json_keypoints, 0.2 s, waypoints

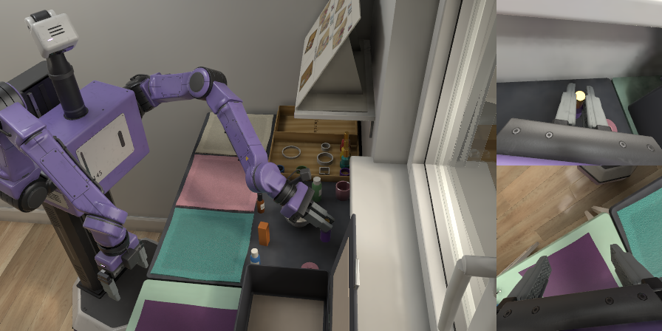R 427 -285 889, 0 0 -100, 0 100 0, 94. L 784 98 876, 85 9 -53, 10 -99 0, 15. Base. Camera 1075 -710 1829, -41 63 -66, 87 49 -7
{"right": {"points": [427.4, -284.7, 1009.0, 427.3, -341.7, 888.9, 427.3, -227.7, 889.0]}, "left": {"points": [682.1, 87.6, 939.2, 785.3, 80.7, 875.8, 781.7, 115.5, 875.9]}, "base": [0.0, 0.0, 0.000]}

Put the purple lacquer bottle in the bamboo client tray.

{"right": {"points": [426.9, -284.5, 1009.2, 426.9, -341.5, 889.2, 426.9, -227.5, 889.2]}, "left": {"points": [641.1, 108.0, 952.7, 744.3, 105.6, 889.4, 740.0, 137.8, 889.5]}, "base": [-0.1, 0.0, 0.001]}
